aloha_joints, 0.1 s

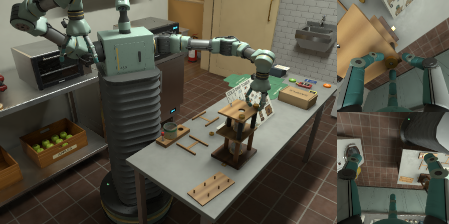R joints -29 134 68 100 -97 136 91, 363 -267 607, 0 0 -100, 0 100 0, 142, tips 0 -82 147, 71 41 147, -71 41 147. L joints 93 56 -90 59 -127 113 73, 554 516 301, 0 0 -100, -28 96 0, 47, tips 0 32 147, 27 -15 147, -27 -16 147. Torso joints 486. Base. Camera 1543 -372 1001, -80 33 -51, 38 92 -1
[1.632, 0.974, -1.578, 1.036, -2.216, 1.980, 1.267, 0.33, 0.000, 0.032, 0.147, 0.027, -0.015, 0.147, -0.027, -0.016, 0.147, -0.507, 2.333, 1.190, 1.749, -1.692, 2.373, 1.597, 1.00, 0.000, -0.082, 0.147, 0.071, 0.041, 0.147, -0.071, 0.041, 0.147, 0.486, 0.000, 0.000, 0.000]

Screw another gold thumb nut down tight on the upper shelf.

[1.595, 0.973, -1.504, 1.035, -2.280, 2.022, 1.840, 0.33, 0.000, 0.032, 0.147, 0.027, -0.015, 0.146, -0.027, -0.016, 0.147, -0.507, 2.333, 1.190, 1.749, -1.692, 2.373, 1.597, 1.00, 0.000, -0.082, 0.147, 0.071, 0.041, 0.147, -0.071, 0.041, 0.147, 0.486, 0.000, 0.000, 0.000]
